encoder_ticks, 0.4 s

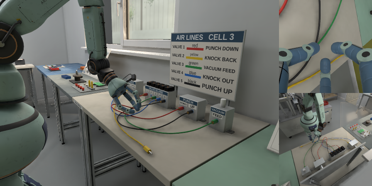R joints -11 36 132 82 -52 55, 390 -114 83, 29 -72 -63, -69 -61 39, 22, tips 0 -19 147, 16 9 147, -17 9 147. Torso joints 274. Base. Camera -2 -705 349, 55 79 -28, 82 -57 0
1924,2458,3550,2983,1455,2671,22,0,-19,147,16,9,147,-17,9,147,274,0,0,2048

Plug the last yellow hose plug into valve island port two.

2057,2482,3534,3023,1464,2677,22,0,-20,147,16,9,147,-17,9,146,274,0,0,2048
